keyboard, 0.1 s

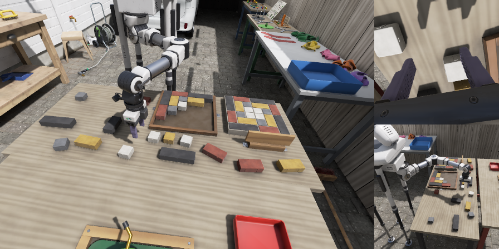R -175 526 530, -1 100 1, 19 -1 98, 64. Base. Camera 1405, 4 68 74, 100 -6 0

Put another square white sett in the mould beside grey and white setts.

> a10 f1 s16
